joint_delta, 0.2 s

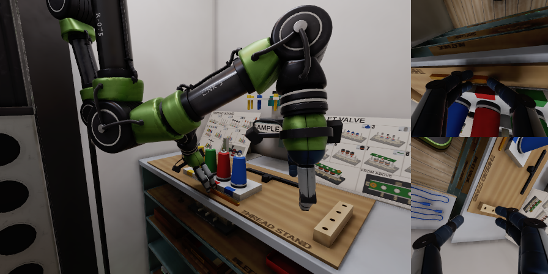R joints 58 -6 124 -14 -111 -92, 298 -496 178, 45 14 -88, 75 48 46, 55, tips 0 -37 145, 12 36 146, -12 36 147. L joints -61 5 84 -34 -95 -38, 375 -143 31, 31 -31 -90, 30 93 -21, 24, tips 0 22 145, 12 -19 147, -12 -19 147. Torso joints 757. Base. Camera -43 -630 327, 63 75 -18, 76 -64 -1

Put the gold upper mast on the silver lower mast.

R500501499500499500501t500500500i500501500m500500500 L479550435506504525499t500498500i500500500m500499500 B500500500
